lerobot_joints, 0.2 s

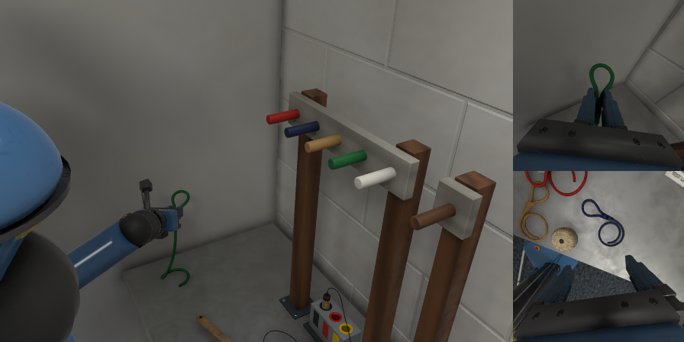R joints 40 -2 118 2 -113 120, 340 -426 981, 4 0 -100, 35 -94 2, 94. L joints 3 -3 102 -41 -43 -128, 587 341 1023, 77 49 -40, 57 -82 10, 17. Torso joints 801. Base. Camera 42 -535 1728, 60 62 -50, 72 -69 1
{"right_j1.pos": 40.0, "right_j2.pos": -2.0, "right_j3.pos": 117.5, "right_j4.pos": 1.5, "right_j5.pos": -113.5, "right_j6.pos": 120.3, "right_grip.pos": 100, "left_j1.pos": 2.7, "left_j2.pos": -3.4, "left_j3.pos": 102.2, "left_j4.pos": -41.4, "left_j5.pos": -43.4, "left_j6.pos": -128.3, "left_grip.pos": 18, "t1.pos": 800.5, "forward.pos": 0.0, "left.pos": 0.0, "turn_left.pos": 0.0}

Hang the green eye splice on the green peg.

{"right_j1.pos": 40.0, "right_j2.pos": -2.1, "right_j3.pos": 117.5, "right_j4.pos": 1.6, "right_j5.pos": -113.5, "right_j6.pos": 120.3, "right_grip.pos": 100, "left_j1.pos": -1.4, "left_j2.pos": -6.0, "left_j3.pos": 107.8, "left_j4.pos": -50.3, "left_j5.pos": -40.4, "left_j6.pos": -122.7, "left_grip.pos": 0, "t1.pos": 800.5, "forward.pos": 0.0, "left.pos": 0.0, "turn_left.pos": 0.0}
